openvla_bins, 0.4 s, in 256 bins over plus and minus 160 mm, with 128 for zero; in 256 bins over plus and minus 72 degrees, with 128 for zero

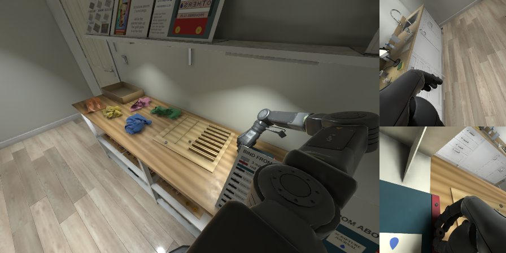R 306 146 709, 0 79 62, -89 29 -36, 15, tips 14 31 124, 24 60 126, 6 62 125, -10 41 65, -21 39 59. L -473 304 65, 0 78 62, 96 18 -22, 96, tips 15 12 123, 21 -106 124, 4 -106 125, -13 -107 122, -28 -104 102. Base. Head -43 39. Camera 622, 0 -78 -62

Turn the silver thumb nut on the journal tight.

129 129 127 128 192 178 0 128 131 128 128 127 128 127 125 127 128 128 126 129 129 126 128 128 128 128 128 128 255 128 128 128 128 128 128 128 128 128 128 128 128 128 128 128 128 128 128 128 128
